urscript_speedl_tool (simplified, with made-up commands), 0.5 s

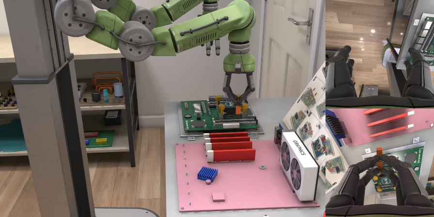R 214 467 1099, 2 100 -1, -98 2 19, 0, tips 18 -6 146, 18 8 147, -18 9 147, -18 -8 147. L 174 420 1534, 0 100 0, 6 0 -100, 126, tips 18 74 147, 18 -74 147, -18 -74 147, -18 74 147. Base. Camera 588, -2 41 91, 100 4 0

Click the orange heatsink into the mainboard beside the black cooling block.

right: speedl(in_tool([-0.214, -0.059, 0.029, 0.00, 0.01, -0.30]), a=5)
right: rq_move(255)
right: set_thumb([0.000, 0.000, 0.000])
right: set_index([0.000, 0.000, 0.000])
right: set_middle([0.000, 0.000, 0.000])
right: set_ring([0.000, 0.000, 0.000])
left: speedl(in_tool([0.000, -0.001, 0.000, 0.00, 0.00, 0.00]), a=5)
left: rq_move(0)
left: set_thumb([0.000, 0.000, 0.000])
left: set_index([0.000, 0.000, 0.000])
left: set_middle([0.000, 0.000, 0.000])
left: set_ring([0.000, 0.000, 0.000])
set_base([0.000, 0.000, 0.000])
